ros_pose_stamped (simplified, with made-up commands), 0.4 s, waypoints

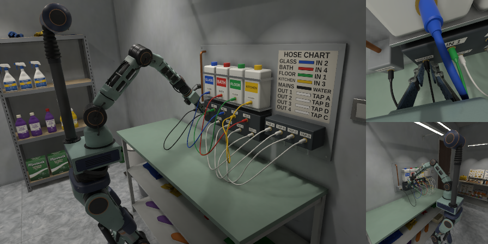R 734 88 228, 63 0 -77, -1 -100 0, 21. Base. Camera -203 -1215 700, 48 82 -32, 85 -53 -6
pose: {position: {x: 0.7344, y: 0.0877, z: 0.2281}, orientation: {x: 0.942, y: -0.006, z: 0.335, w: 0.000}}
gripper: {position: 0.0206}
base: {forward: 0.0000, left: 0.0000, turn_left: 0.000}

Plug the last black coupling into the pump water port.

pose: {position: {x: 0.7237, y: 0.0869, z: 0.2378}, orientation: {x: 0.944, y: -0.007, z: 0.331, w: -0.002}}
gripper: {position: 0.0297}
base: {forward: -0.0001, left: 0.0000, turn_left: 0.000}
